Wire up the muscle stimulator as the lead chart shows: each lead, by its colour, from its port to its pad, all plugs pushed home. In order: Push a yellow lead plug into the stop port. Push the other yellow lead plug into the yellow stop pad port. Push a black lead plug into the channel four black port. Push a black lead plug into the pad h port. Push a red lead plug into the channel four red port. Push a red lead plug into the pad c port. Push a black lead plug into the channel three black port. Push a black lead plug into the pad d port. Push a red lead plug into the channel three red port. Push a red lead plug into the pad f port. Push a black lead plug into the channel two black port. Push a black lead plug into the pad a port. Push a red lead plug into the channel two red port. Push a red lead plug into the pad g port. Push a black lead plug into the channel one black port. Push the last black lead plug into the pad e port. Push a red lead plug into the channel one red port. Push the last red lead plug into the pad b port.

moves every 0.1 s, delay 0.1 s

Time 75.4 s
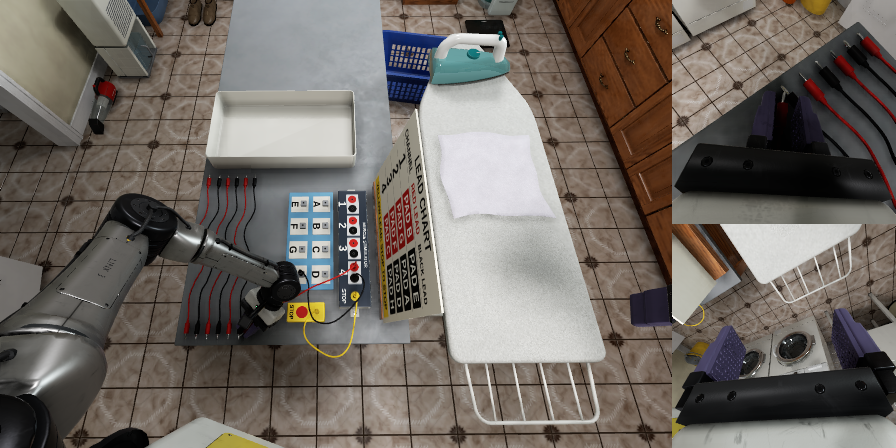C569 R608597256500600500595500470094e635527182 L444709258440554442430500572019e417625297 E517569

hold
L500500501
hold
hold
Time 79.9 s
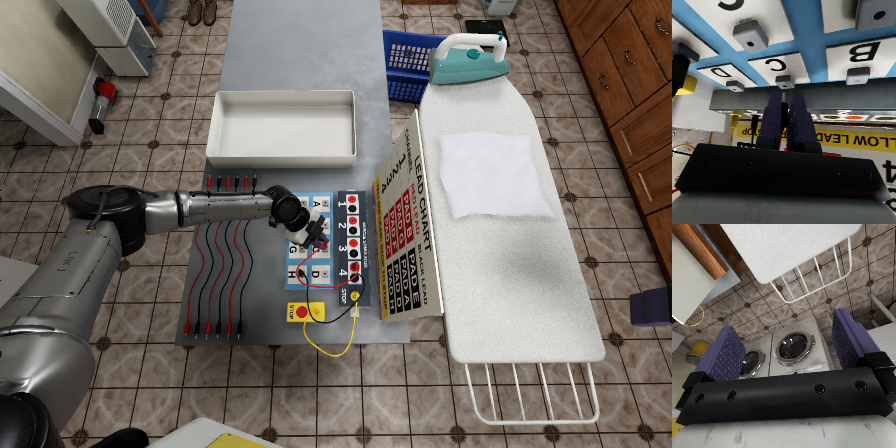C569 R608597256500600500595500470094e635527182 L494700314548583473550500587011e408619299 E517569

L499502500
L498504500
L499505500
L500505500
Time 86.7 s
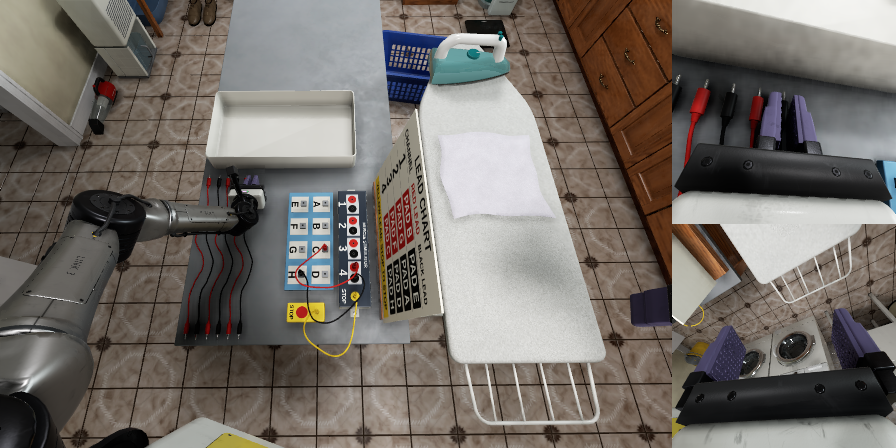C569 R608597256500600500595500470094e635527182 L440709369500545589600500500010e406620297 E517569

L505479496496498498500
L510468494492497497500
L519463488487495495500e482466511
L528461481483493493500e487465513
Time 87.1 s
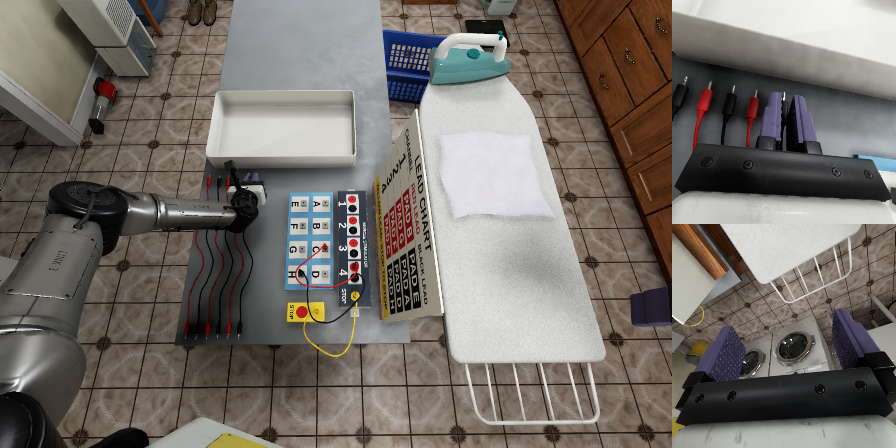C569 R608596256500600500595500470094e635527182 L443698366498553585600497505010e399609300 E517569

L534462476480492491500e493469512
L537466472478491491500e499474511
L539470471477491491500e505478512
L541475469477491490500e510484512
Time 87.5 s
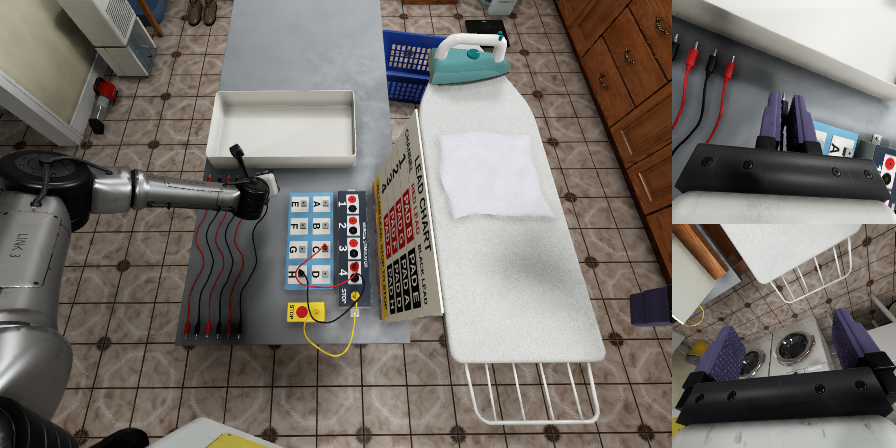C569 R608597256500600500595500470094e635527182 L458683355497577564597487520010e398598305 E517569

L543479468476490490500
L544483467475490490500
L545485466475490489500
L546489464475490489500
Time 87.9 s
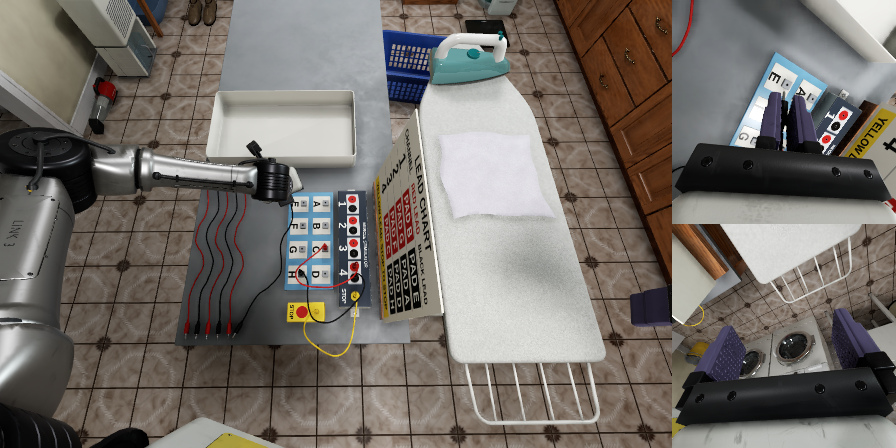C569 R608596256500600500595500470094e635527182 L476674341503594533591484539010e404595309 E517569

L547493463475490490500
L549497461475490490500
L549503461476490490500e527516502
L547515462477490490500e529524498
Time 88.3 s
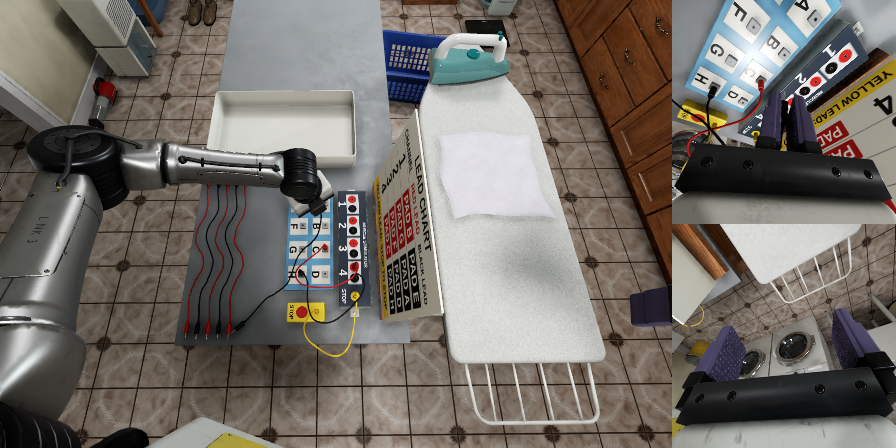C569 R608597256500600500595500470094e635527182 L497671324516599497581489557010e416600311 E517569

L543527466479491490500e528531493
L530536475483493492500
L517539485487494494500
L508534493492496496500
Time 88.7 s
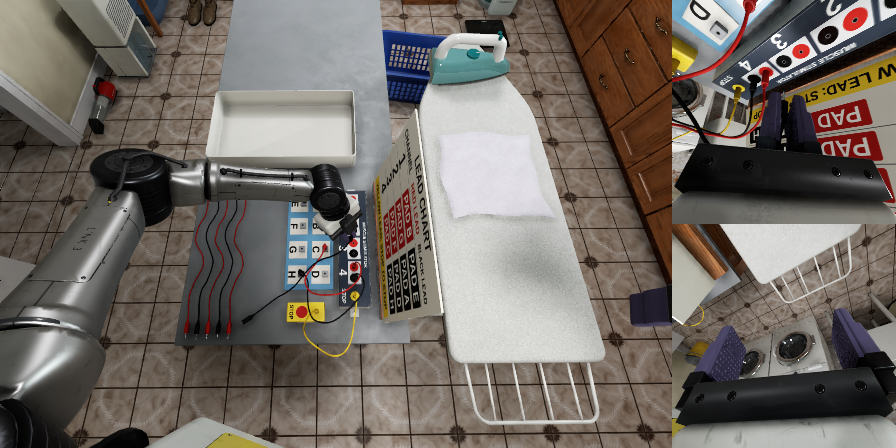C569 R608597256500600500595500470094e635527182 L513684311529591472572498569010e426614307 E517569

L503526497496498498500
L501517500
L499510501
L499505501
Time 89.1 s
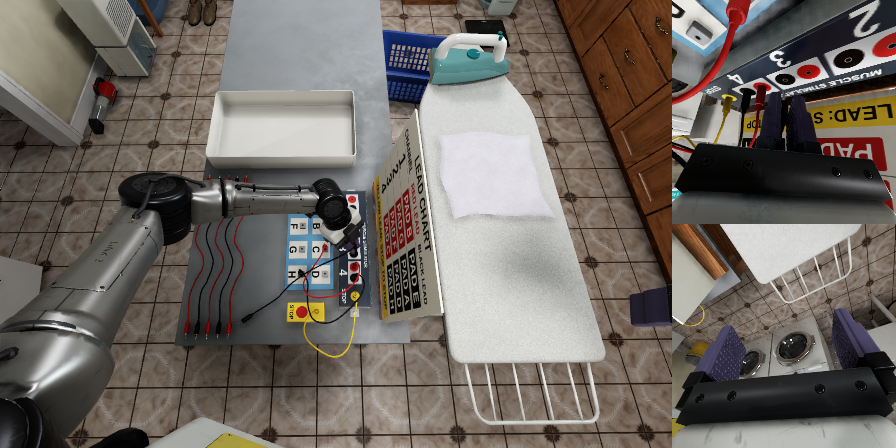C569 R608597256500600500595500470094e635527182 L515694309533589467570500571010e428619304 E517569

hold
hold
L500501500
L499503500
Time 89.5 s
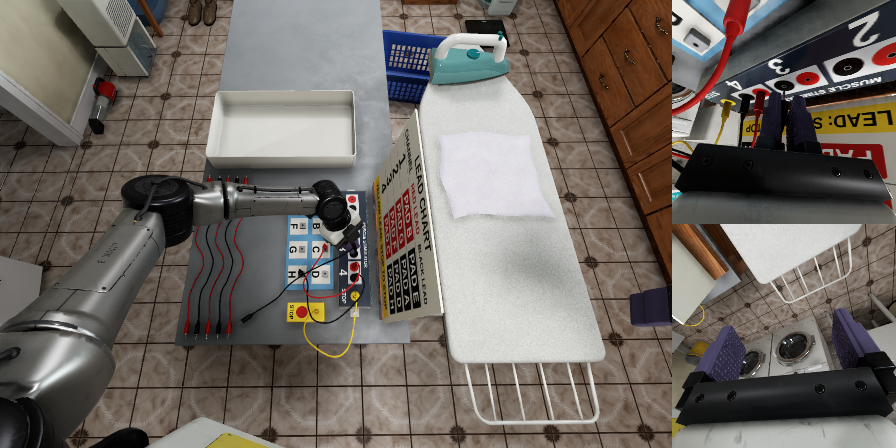C569 R608597256500600500595500470094e635527182 L514695310533589467570500571010e428619304 E517569

L500505500
L500505500
L500506500
L499508500
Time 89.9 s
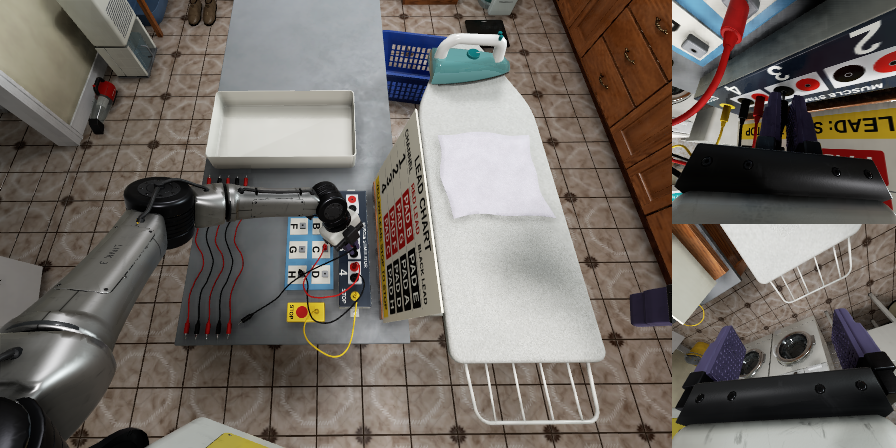C569 R608597256500600500595500470094e635527182 L514697310533589467570500571010e429620303 E517569

L500510500
L500512500
L500510500
L500506500
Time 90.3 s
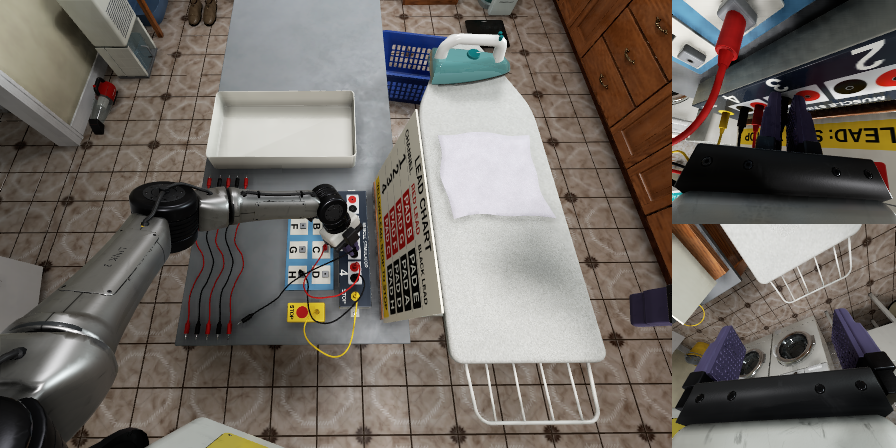C569 R608597256500600500595500470094e635527182 L514700310533588467571500571010e430622302 E517569

L500502500
L500499500
hold
hold
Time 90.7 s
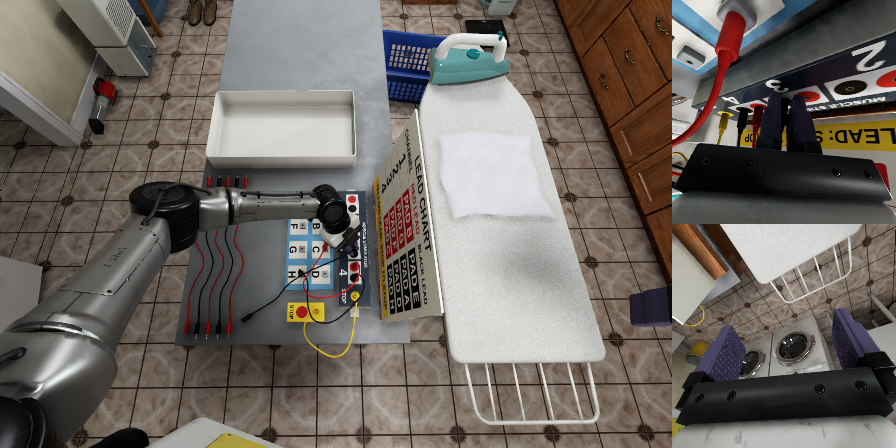C569 R608597256500600500595500470094e635527182 L514700310533589468570500571010e430622302 E517569

L500499500500500500515
L500499500500500500511
hold
hold
L499498501
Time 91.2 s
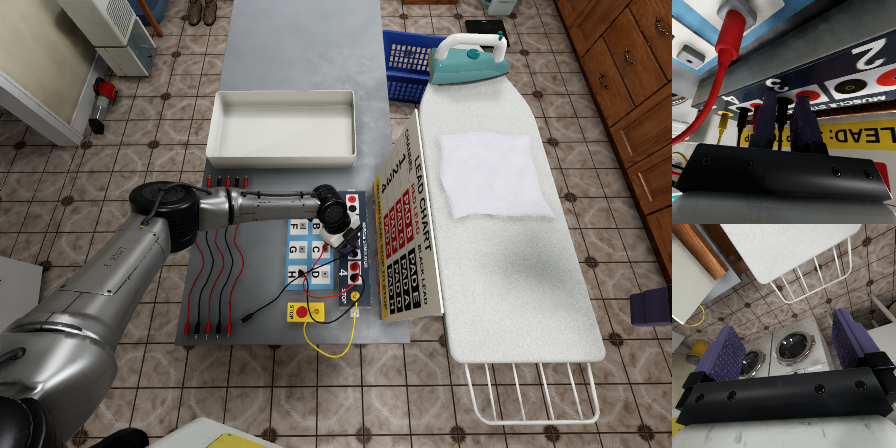C569 R608597256500600500595500470094e635527182 L514700310533589468570500571025e430622302 E517569

L497490503
L493479506e489486508
L488467510499498503500
L484458511497496506500
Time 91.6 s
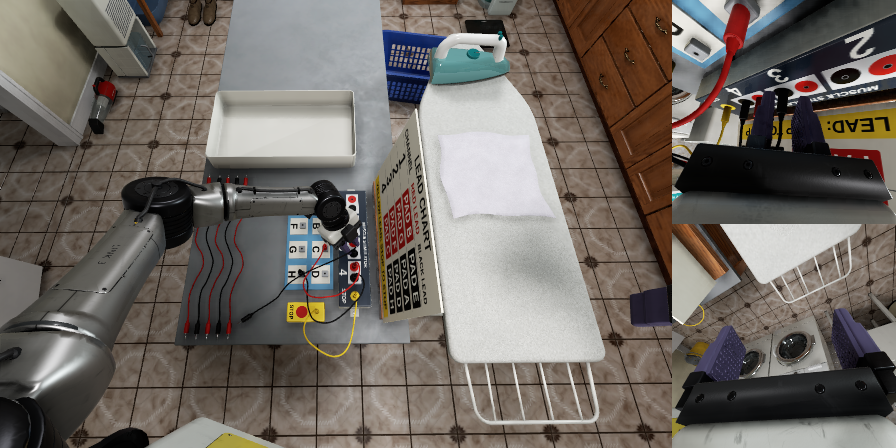C569 R608597256500600500595500470094e635527182 L512693311532589468570501571021e425616305 E517569

L480454509494492513500
L475456504491489520500
L469466494491488524500e491472512
L463478482492488526500e489477508
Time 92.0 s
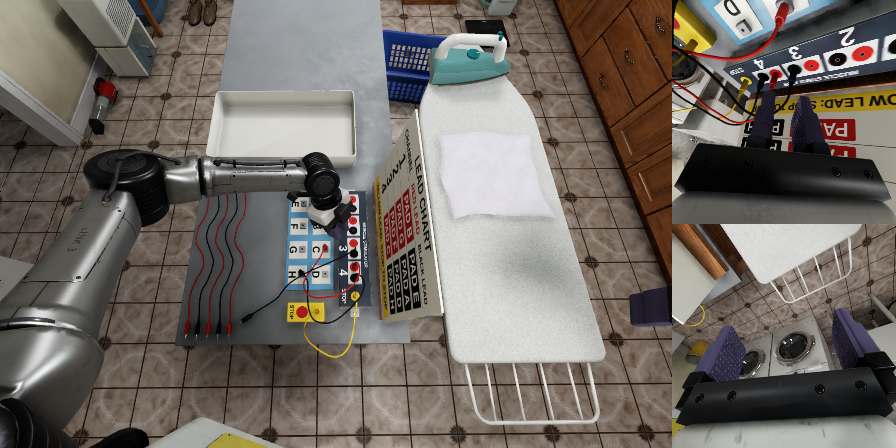C569 R608597256500600500595500470094e635527182 L503674314517591463557522579021e420604311 E517569

L461491474494488527500e490486503
L463500470495489527500e494493501
L466506469497489527500
L468508469499489528500
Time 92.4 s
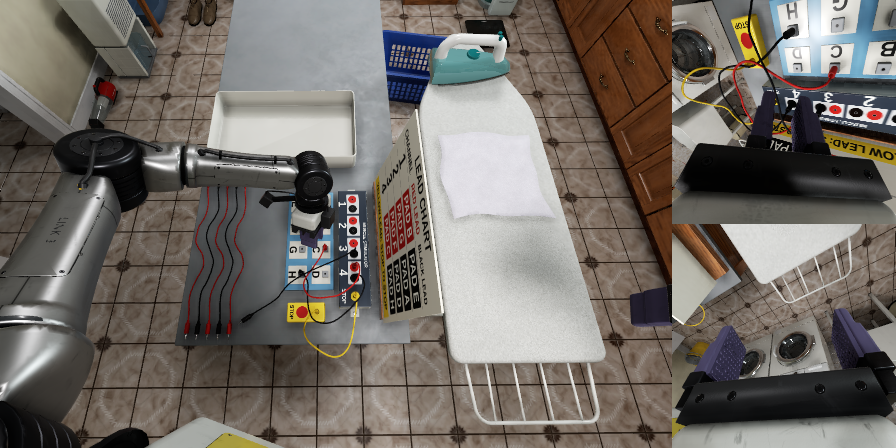C569 R608597256500600500595500470094e635527182 L486671303488589456528546584021e416600312 E517569

L469510469501490528500
L470512468502490528500
L471514468504489527500
L471515470506489527500
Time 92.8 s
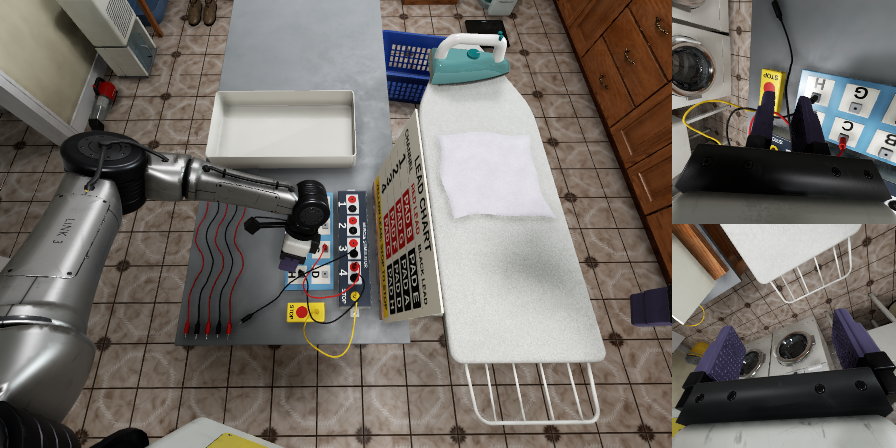C569 R608597256500600500595500470094e635527182 L472675289459579454494548588021e418603311 E517569

L470517472508489526500e506512496
L471520472509489525500
L472525474510488524500
L472529476511487522500
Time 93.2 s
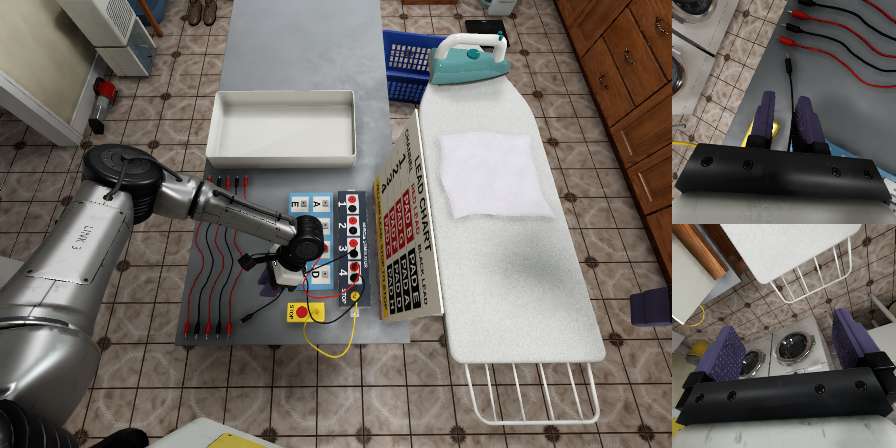C569 R608597256500600500595500470094e635527182 L459683277439565454463527589021e420610308 E517569

L476530481511488519500
L482530486510491515500
L489527491506495508500
L493522495503497503500
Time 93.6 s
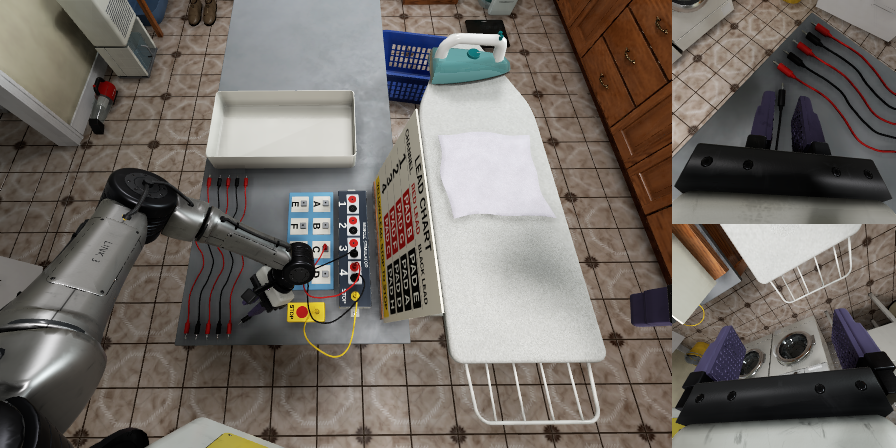C569 R608597256500600500595500470094e635527182 L450697269431555453445502583021e421619303 E517569

L497515499
L499510500
hold
L500501500
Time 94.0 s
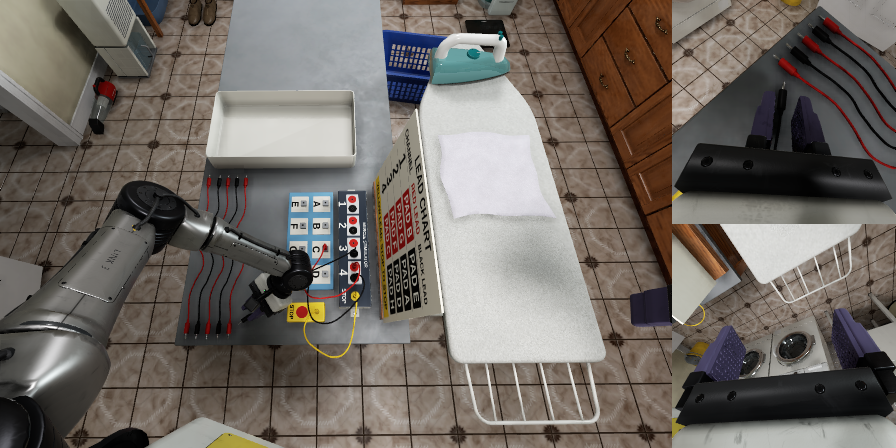C569 R608597256500600500595500470094e635527182 L448703269431554453443500582021e422621301 E517569

hold
hold
hold
L491505494
L483510489e492502496
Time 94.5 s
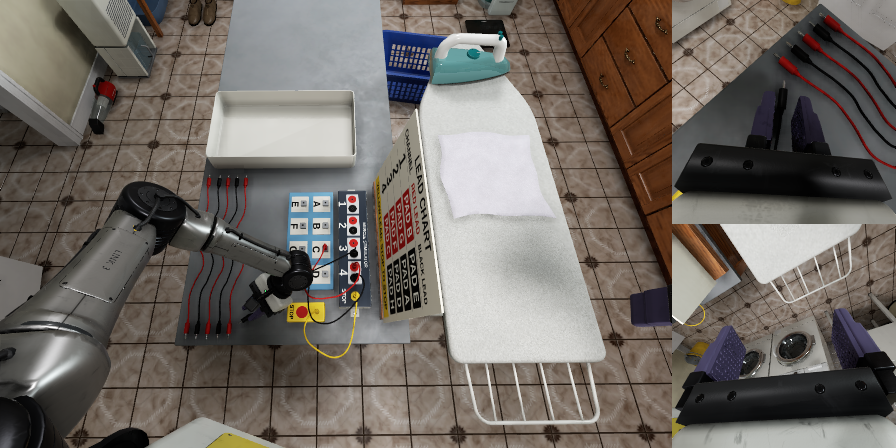C569 R608596256500600500595500470094e635527182 L447704268431555453443500582021e421622300 E517569

L485512490
L494512496
L499509499
L500505500
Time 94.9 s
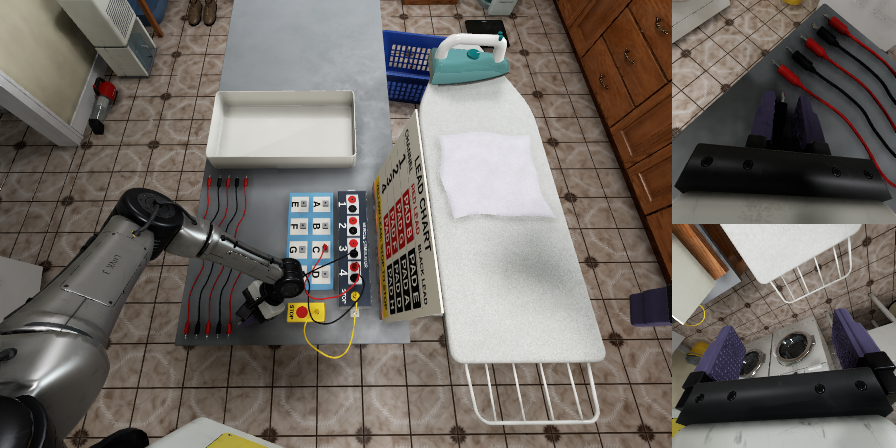C569 R608597256500600500595500470094e635527182 L443709265431555453443500582021e420624299 E517569

hold
hold
L500500500500499500478
hold
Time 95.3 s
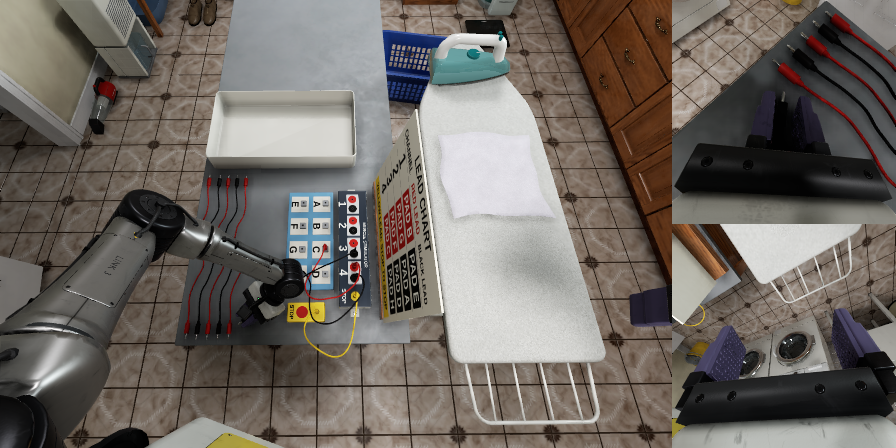C569 R608597256500600500595500470094e635527182 L443709265431554452443500582021e420624298 E517569

L500500500500500500500
hold
hold
hold
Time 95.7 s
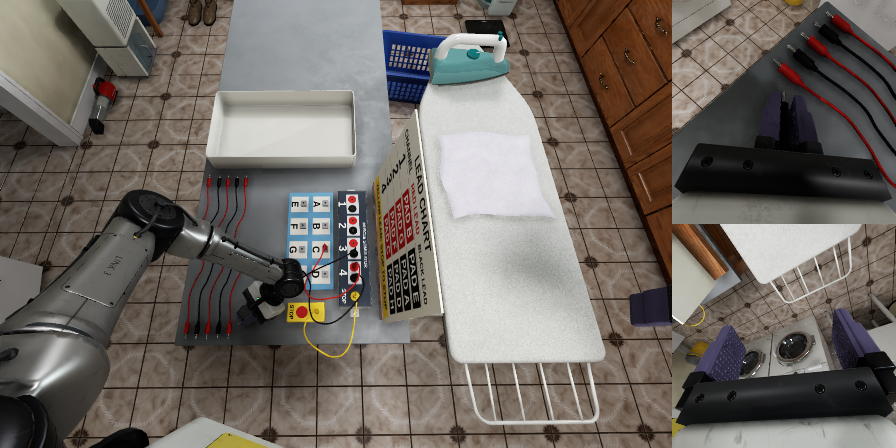C569 R608597256500600500595500470094e635527182 L443709265431554452443500582011e420624298 E517569

hold
hold
L501491501499501498500
L502481502497503495500
L505473506494506491500
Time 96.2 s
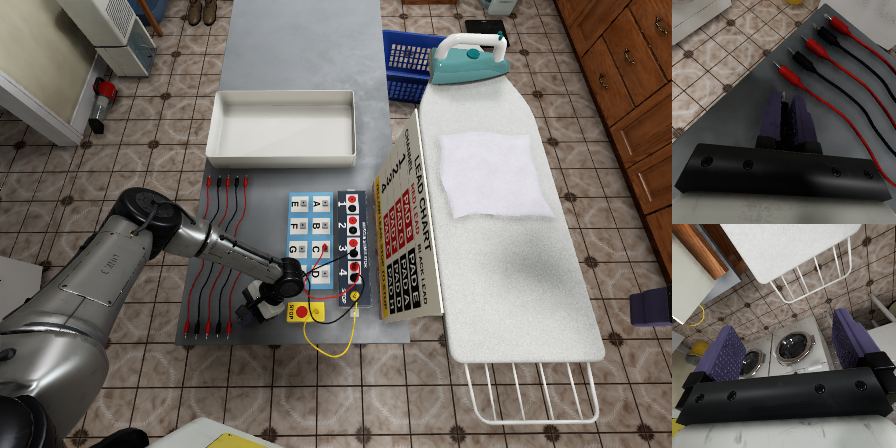C569 R608597256500600500595500470094e635527182 L443705265432556453445504583010e418622300 E517569

L509468508491509486500
L513466510489510481500
L516467512489510479500e486474511
L519470513490511477500
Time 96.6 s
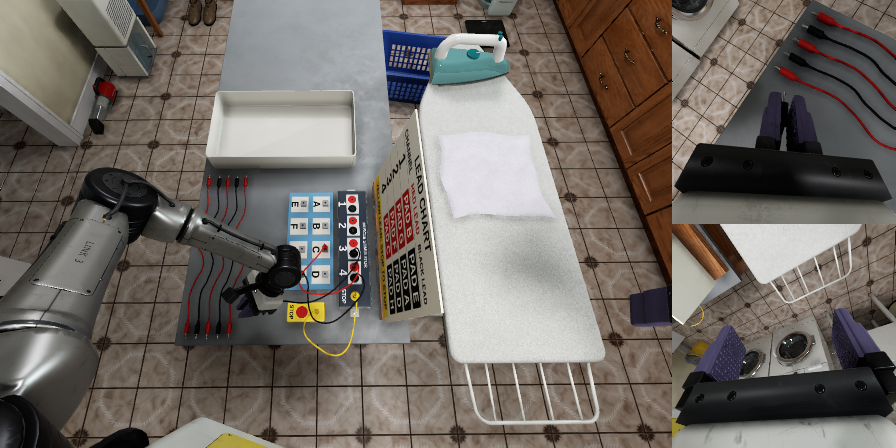C569 R608597256500600500595500470094e635527182 L449690270442566453462529588010e412611305 E517569

L522473514491510476500
L523476514492510475500
L524479515493509475500
L526483516495509474500
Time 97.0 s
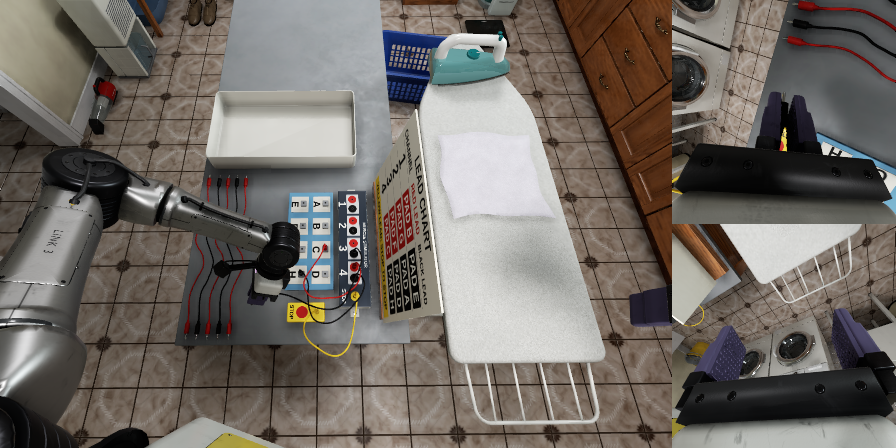C569 R608597256500600500595500470094e635527182 L459680276462579452492549587010e406603306 E517569

L529486517497509474500
L531490518498509474500
L532494519499508473500
L533498519501508473500e499500500
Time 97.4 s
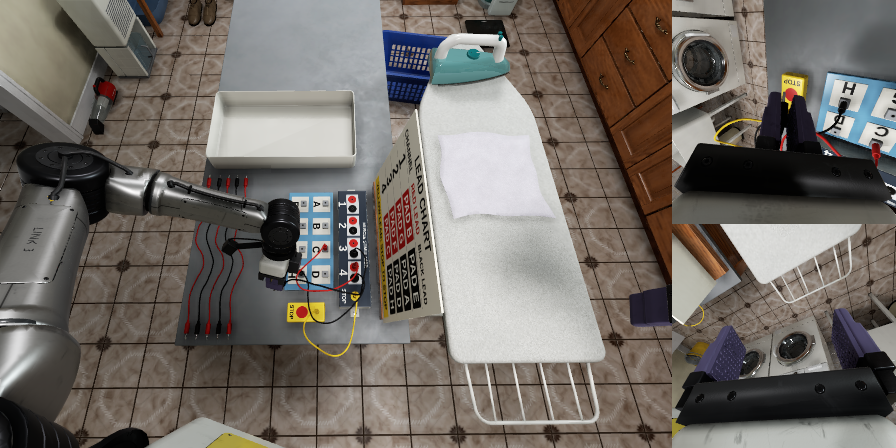C569 R608597256500600500595500470094e635527182 L473675284489587452524549584010e403601306 E517569

L533502519503509474500
L534509519504510474500
L532517518505510475500
L527527515506510476500
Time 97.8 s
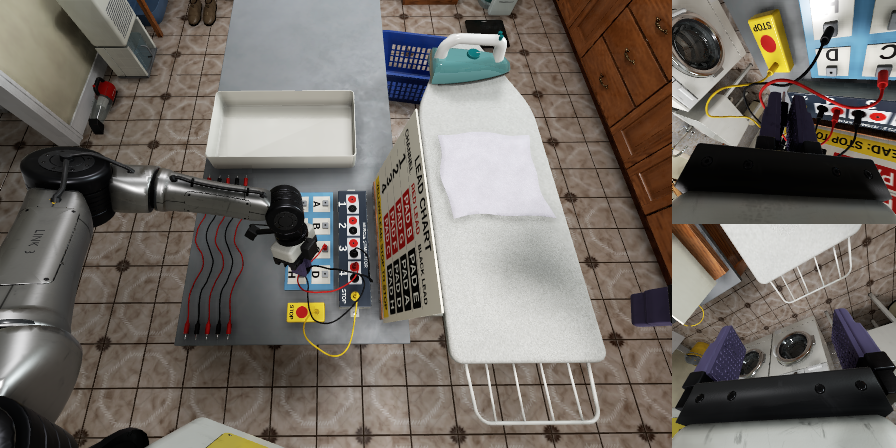C569 R608596256500600500595500470094e635527182 L487678292517588456552530580010e405605305 E517569

L521535511507510477500
L514536507507509480500
L508533504507507485500
L504527502505505491500
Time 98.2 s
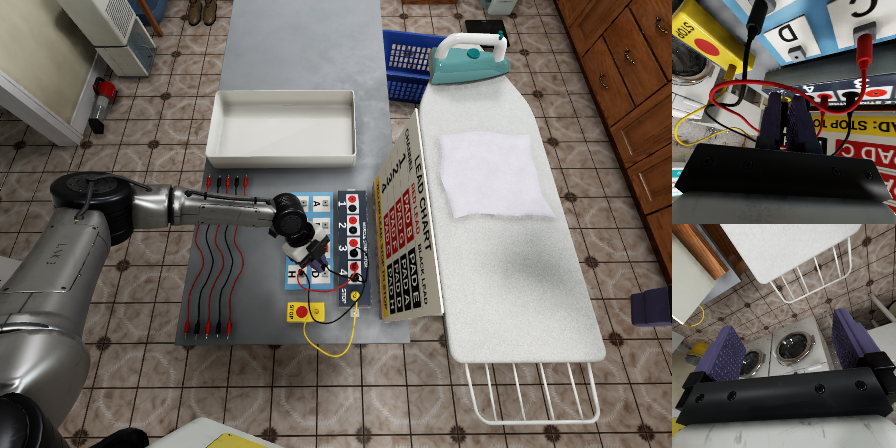C569 R608596256500600500595500470094e635527182 L494693296537584460569504573010e407615300 E517569

L501522501502503495500e505510495
L500515501501501498500
L500509500
L500505499
